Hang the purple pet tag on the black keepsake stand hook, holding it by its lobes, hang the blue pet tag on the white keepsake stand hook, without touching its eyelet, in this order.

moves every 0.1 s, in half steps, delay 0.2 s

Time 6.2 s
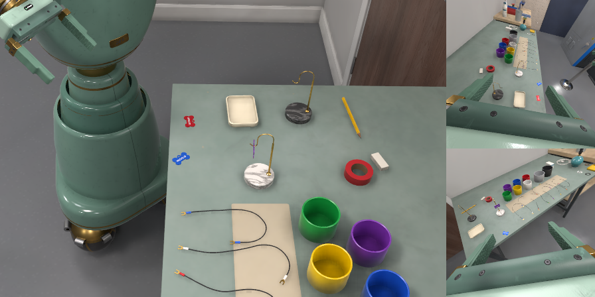C547 R439663446572557460455494411110e347681461 L532653519502547411400501498110e547677618

hold
R500504500e487494502 L500504500
R500514500e473482503 L500514500e504502509
R500528498e465482503 L500528498e508508514
R500540498e464490505 L502540498e510522512
R500548498e464496507 L502550498e510532512
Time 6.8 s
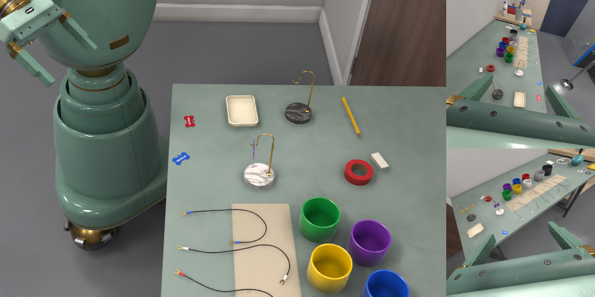C547 R439666446571558460455494411110e345679461 L532656518502547412400501498110e547677619

R500556500500500500500e465498512 L500558500502500500500e508538512
R498548500e474504509 L500548502e507534507
R498536500e487514504 L500538502e507530503
R500536502e498528498 L500536500e507532503
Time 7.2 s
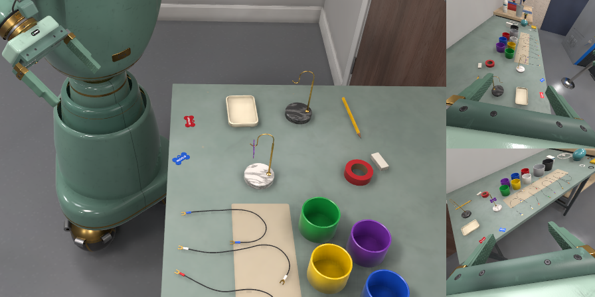C547 R440678446571558460455494411110e337678463 L532668518502547412400501498110e549684621

R502536500502500500500e503538494 L500536500e507530503
R502536500e505542493 L500532500e508528502
R502538498e508542491 L498532500e508528502
R505540495502500502500e508538491 L498532500e508528502
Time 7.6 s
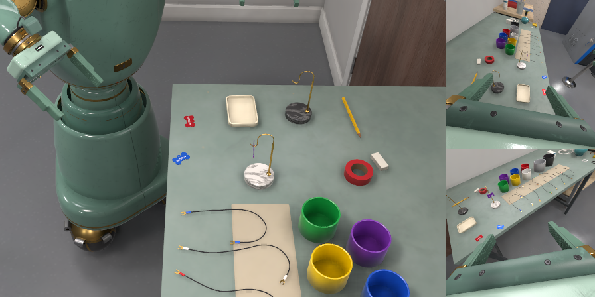C547 R440686446571558461455495411110e335684463 L532676518502547412400501498110e551690622

R506542491504500503500e508534489 L500530502e508528502
R508550489504500503500e508536489 L500532502e510530502
R511562488505500505500e511542488 L498538502e509534504
R510558490505500505500e511540488 L498536502e507530503
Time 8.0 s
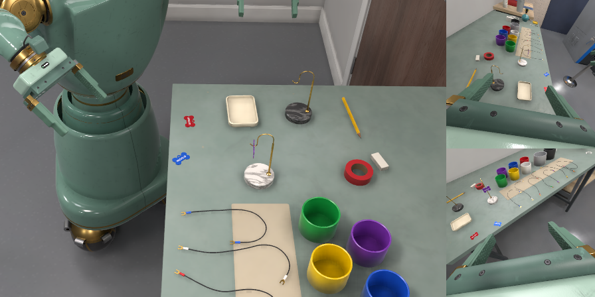C547 R441695444570560462455496411110e337692461 L532683518502547412400501498110e553696622

R508548491504500503500e508536489 L498528502498500500500e507526503
R505536495502500502500e506528489 L497518504e511524498
R503520496 L497508504e509514498
hold
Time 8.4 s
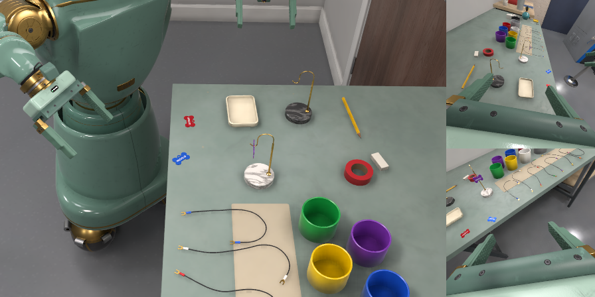C547 R443707442569563464455497411110e339701459 L532690518502547412400501498110e554703623

hold
L498500502
hold
hold
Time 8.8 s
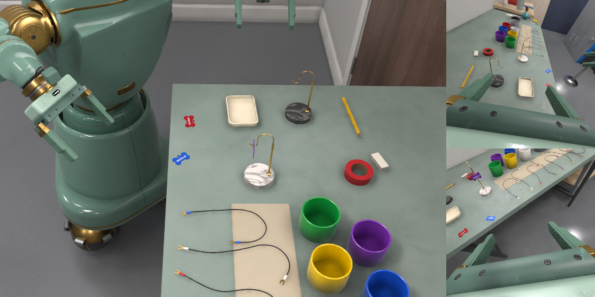C547 R443709442568563464455497411110e340703458 L532690519502547412400501498110e555704622

R503498493503500496500
R508498477507502493495
R519500463510502490500
R530500451512502488500e512494488
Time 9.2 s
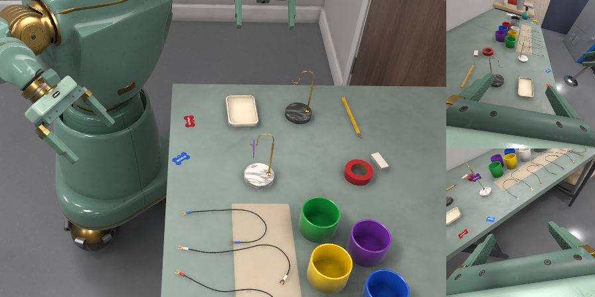C547 R444709440569563465455499411109e340704458 L532691519502547412400501498110e555704622

R539500446515502487487e540538473
R563502449517496485500
R586508457517490487487
R601506475512486492500
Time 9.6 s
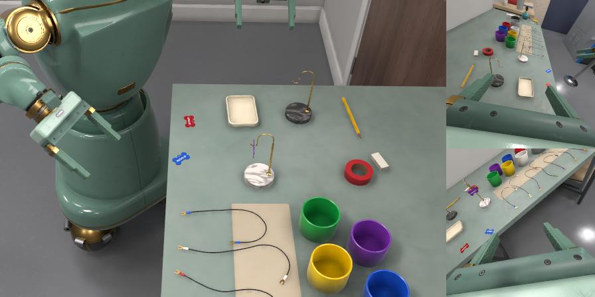C547 R452709429575560471455513412092e344706455 L532691519502547412400501498110e555704622

R605502492507482497489
R606496508502480500500
R606492520499480504490
R602488530495480505500
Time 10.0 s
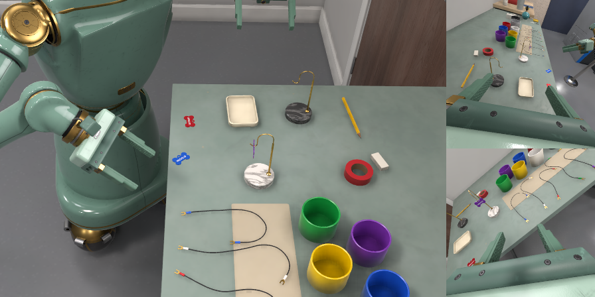C547 R473710424580559485467523409068e369719445 L532691519502547412400501498110e555704622

R601486538491478506496
R596482543488478510500
R593478548486480511500
R586478551484480511500
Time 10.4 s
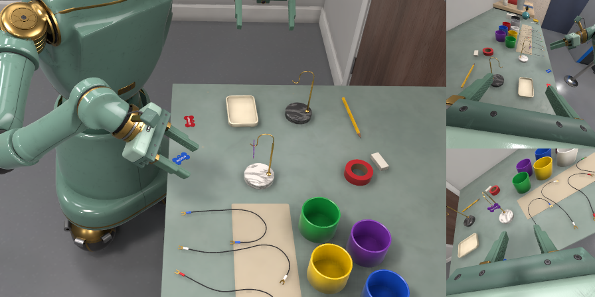C547 R496708431578562496481518403054e393718441 L532691519502547412400501498110e555704622

R576478551481482513500
R556480539484486509500
R536486527489492506500
R516494513
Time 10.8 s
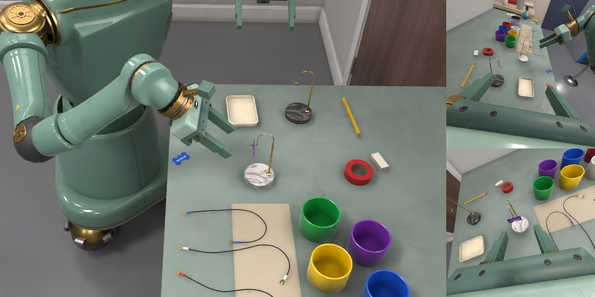C547 R514704441572569499494504400054e414710442 L532691519502547412400501498110e555704622

R505496505498498500500
R500498502
hold
hold
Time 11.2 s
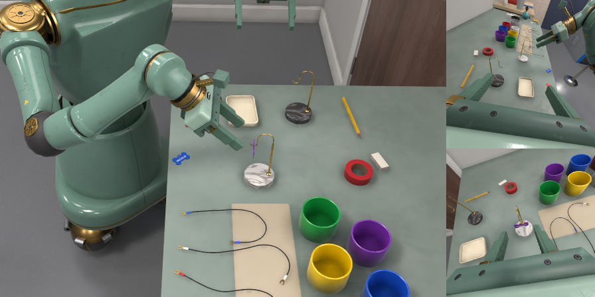C547 R517703443571571498497501400054e420707444 L532691518502547412400501498110e555704623

hold
hold
R498498502
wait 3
R500502500499500496500
R502506500500500490500
R504512501499500482500
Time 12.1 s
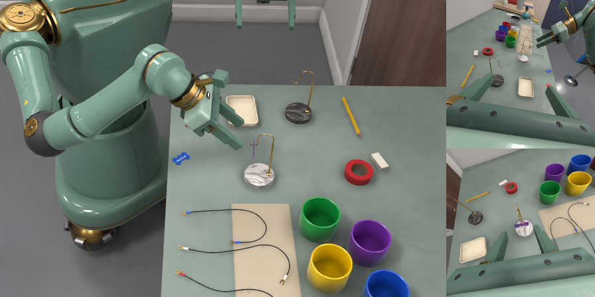C547 R517703444571570498497500400054e420707444 L532691519502547412400501498110e555704623

R506516499499500475500
R510518500499500471500e483570513
R512518500500500469500
R514518501498500469500
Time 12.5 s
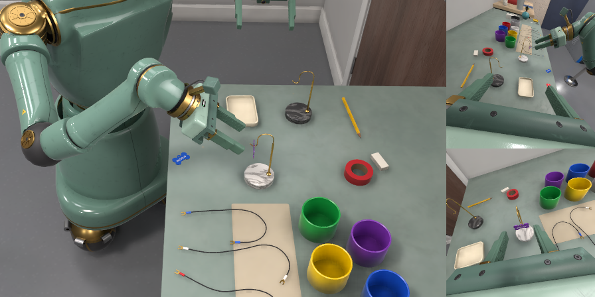C547 R518706443581559498497500400054e417715444 L532691519502547412400501498110e555704623

R516516499498500469500
R518514499500500469500
R520512500499500471500
R520508500498500479500
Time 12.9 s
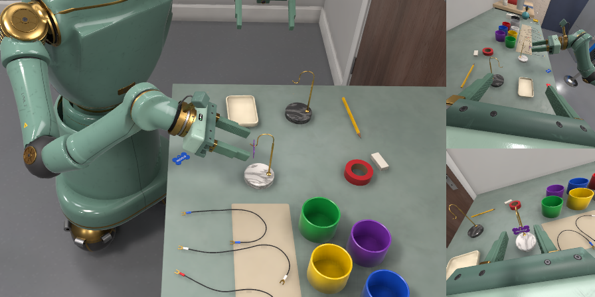C547 R521709443592539497497501400054e414730449 L532691519502547412400501498110e555704622

R518508501498502487500
R512506500501502494500
R508502502501500496500
hold
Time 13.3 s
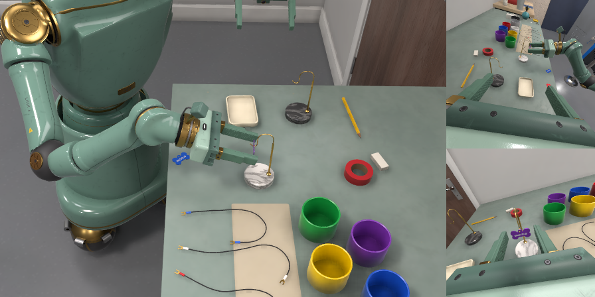C547 R526712443596526496496500400054e414738454 L532691519502547412400501498110e555704622

R500498500
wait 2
R498498502502500500497
R496498501502498500497
R496498499500498500497
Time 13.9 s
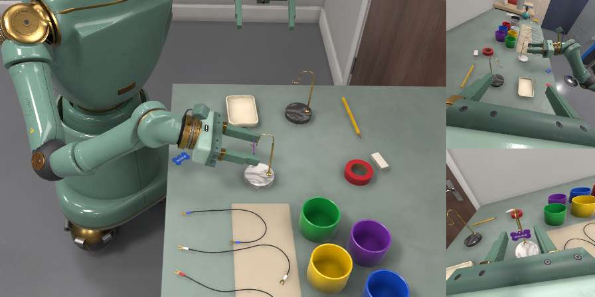C547 R527712442597525496496501400054e415739454 L532691519502547412400501498110e555704622

R498498500
R500498502500500500497
hold
R500498502500500500497
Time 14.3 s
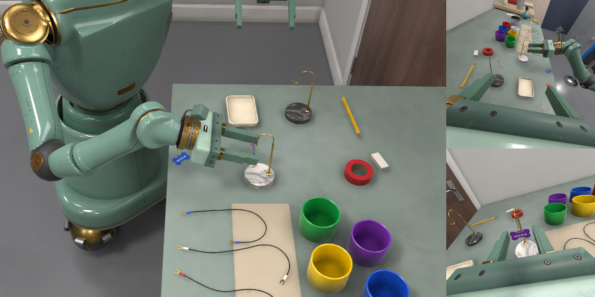C547 R526712442597525497497501400048e414738454 L532691519502547412400501498110e555704622

hold
R500498500500500500497
hold
R498498502500500500497
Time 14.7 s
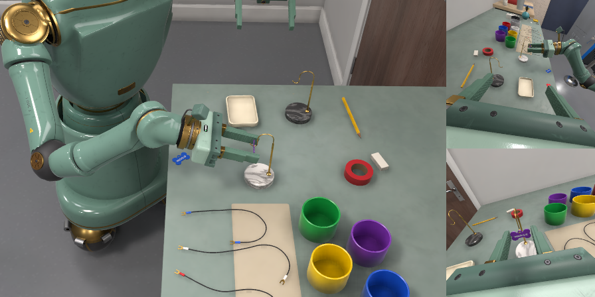C547 R526712442597525497497501400042e414738454 L532691519502547412400501498110e555704622

hold
R500500500500500500497
R500500500
R500498502500500500497
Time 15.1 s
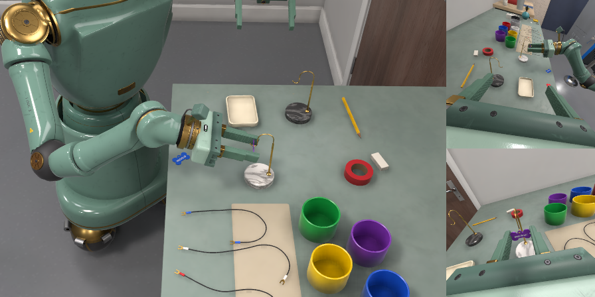C547 R526712442597525497497501400038e414738454 L532691519502547412400501498110e555704622

R498498502500500500497
R498498502500500500497
R500500500500500500497
R500500500500500500497
R500498502500500500497
R500498502500500500497
R500498502500500500497
R498498500500500500497
R498500500500500502497
R498500500499500506497
R498500502499500514497
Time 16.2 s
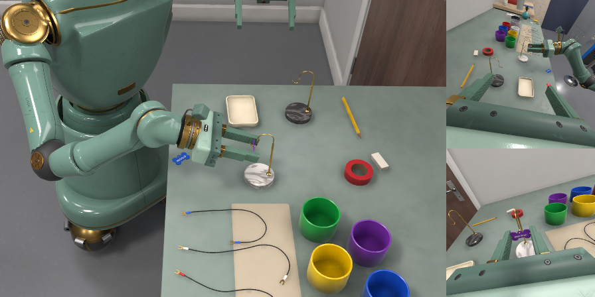C547 R526712443597525498497502400038e414738454 L532691519502547412400501498110e555704622

R498502502500500520497
R498502502501500527497
R496502501501500529500
R496502499501500529500
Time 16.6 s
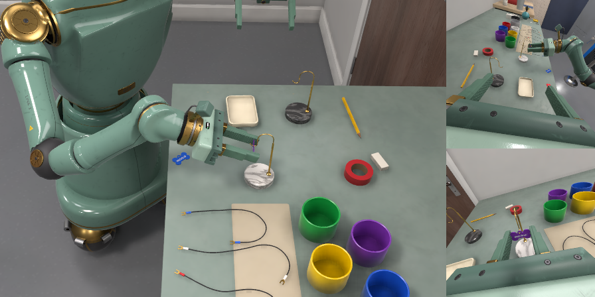C547 R526712443594534498497501400038e415734452 L532691519502547412400501498110e555704622

R496502501500502531500
R494502501500502531500
R494502501501500529500
R494500501501500527500
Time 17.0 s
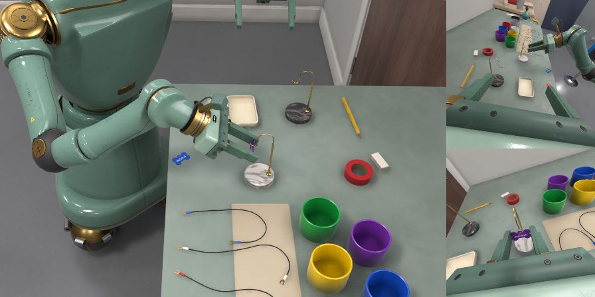C547 R525712443584555497496501400038e420723448 L532691519502547412400501498110e555704622

R494498499501500527500
R494498501500500522500
R492496500499500516500
R490492500500500508497
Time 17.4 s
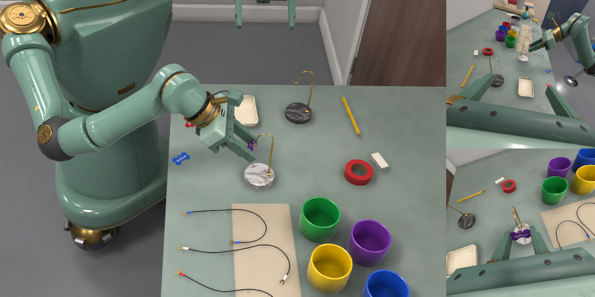C547 R524713443570572498496501400038e425712447 L532691519502547412400501498110e555704622

R489490502500500502497
R487490502500500500497
R487488502500500500497
R487488502500500500497
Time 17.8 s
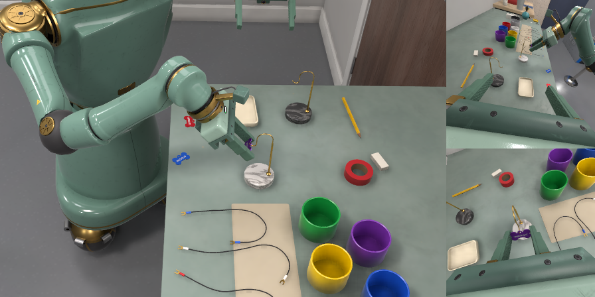C547 R522712443564577497496500400038e426708447 L532691518502547412400501498110e555704622

R490492500500500500497
R494494501500500500497
R498496502500500500497
R500498500500500500497
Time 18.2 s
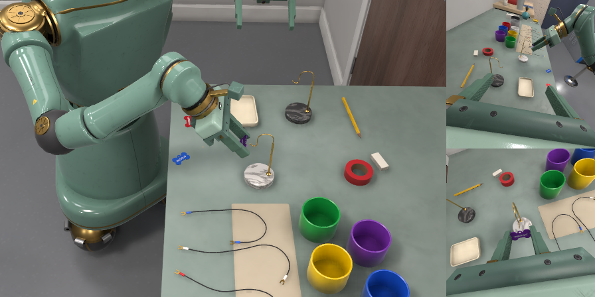C547 R520710443564577497496500400038e425707446 L532691519502547412400501498110e555704622

R500498500500500500497
R500498502500500500497
R495496503500500500497
R491492506500500500497
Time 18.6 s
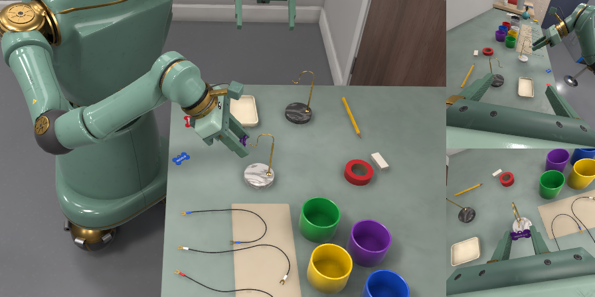C547 R520710443564577498496500400038e425707446 L532691519502547412400501498110e555704622

R487486516
R486480532
R491476547e506490501
R502478562
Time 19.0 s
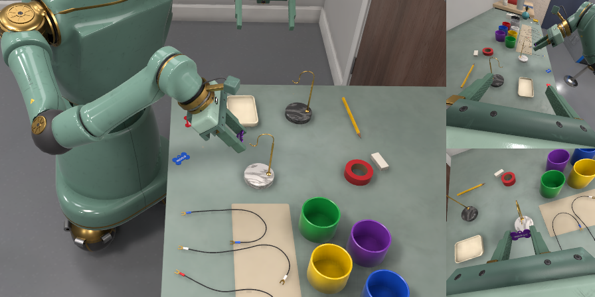C547 R518708445564577497496500400038e423706445 L532691518502547412400501498110e555704622

R515482570500500502497
R524484574500502502497
R528488575
R533492574500500500497
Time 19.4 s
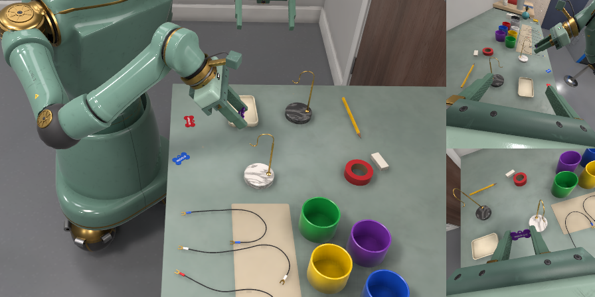C547 R519703459563577497496500400038e426703446 L532691518502547412400501498110e555704622

R537496572500500500497
R539498571500500500497
R540502569500500500497
R542504565500500500497
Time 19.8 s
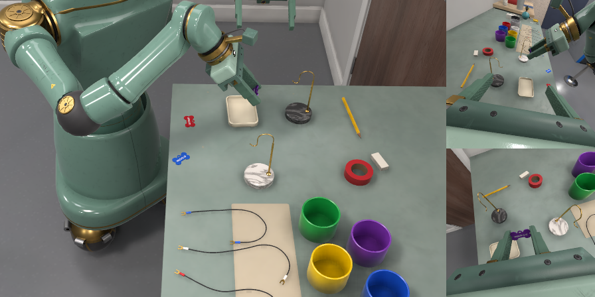C547 R527702475563578497495500400038e436699452 L532691518502547412400501498110e555704622

R544508559
R545512551500500500497
R541516539
R536518527500502498497
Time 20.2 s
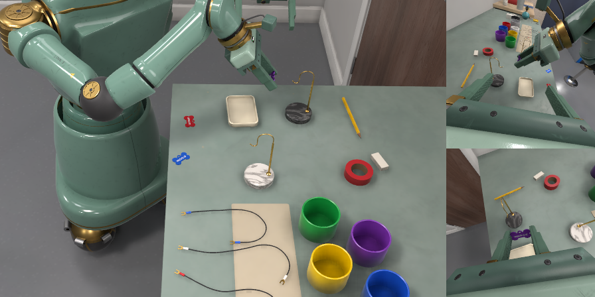C547 R537704489562578497495500400038e446696460 L532691519502547412400501498110e555704622

R526516515
R515510507
R507506503
hold
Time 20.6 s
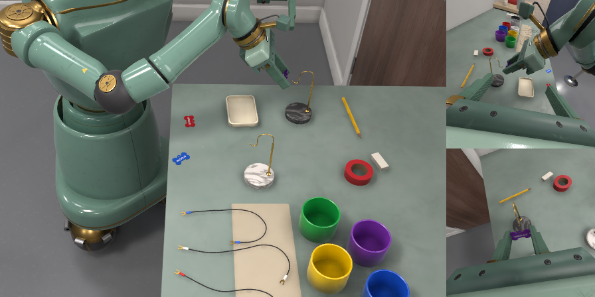C547 R544708494562578496494500400038e452697467 L532691519502547412400501498110e555704622

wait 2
R500500500
R504502499500498502500
R506506499
R506508499498500502500
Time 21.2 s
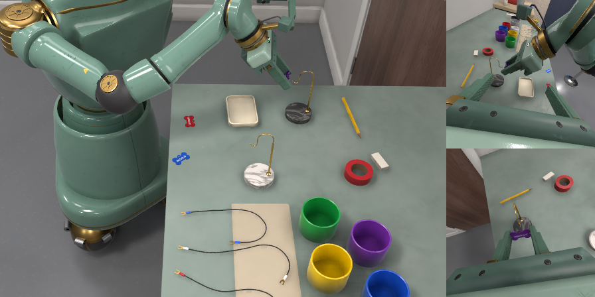C547 R545708494562578496494500400038e453698467 L532691519502547412400501498110e555704622

R506508499
R506504499
R506504499
R506504501
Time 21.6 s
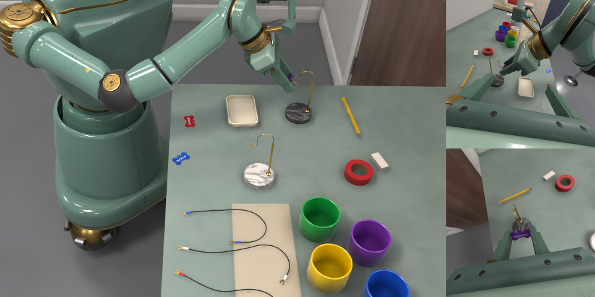C547 R547710494561579496494499400038e454698469 L532691519502547412400501498110e555704622

R504504501500500498500
R504504501501500496500
R504504501500500490500
R506502501499500482500
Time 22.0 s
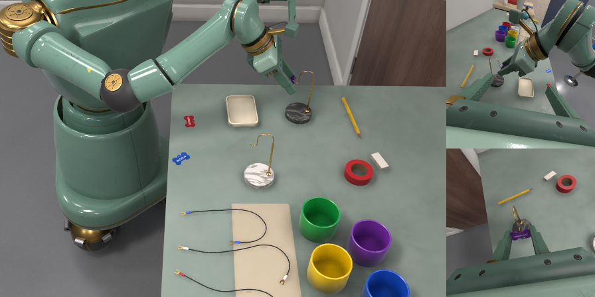C547 R548711494562579496494499400038e455699469 L532691519502547412400501498110e555704622

R506502499499500475500
R506500499499498473500
R504498501498498479500e487538491
R502498502499500485500
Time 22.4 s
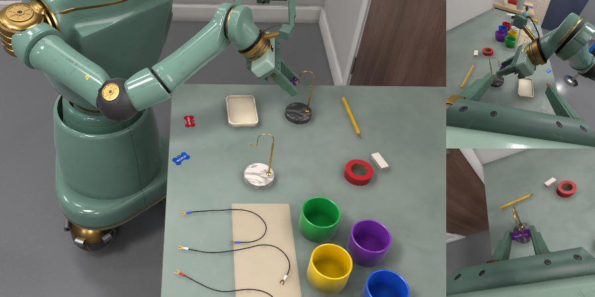C547 R550712494571570496494500400038e452704467 L532691519502547412400501498110e555704622

hold
R500498500
hold
hold
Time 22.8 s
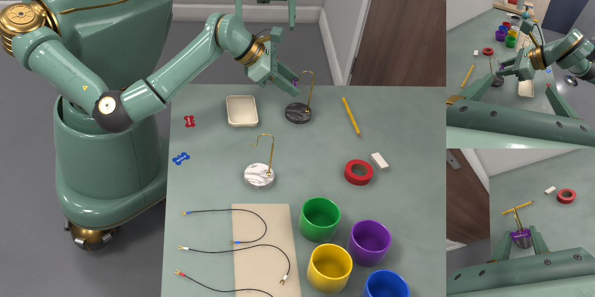C547 R550712494579562496495500400038e450710466 L532691519502547412400501498110e555704622

hold
R498498502500500500522
hold
hold
R500500500
